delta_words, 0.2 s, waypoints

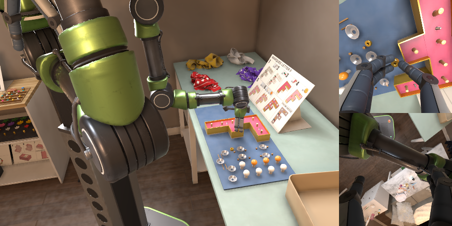R -220 137 430, 0 100 0, 89 0 -45, 126, tips 0 -75 146, 12 74 147, -12 74 147. L 275 849 1072, -1 100 -3, 35 3 94, 7, tips 0 14 145, 12 -10 147, -12 -10 147. Base. Camera 1736, -5 56 83, 100 9 0

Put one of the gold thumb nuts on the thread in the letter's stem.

R right 0 L left 28 up 1 away 72 tipaway 1 close 7t500493498i500506498m500506498 B500500500
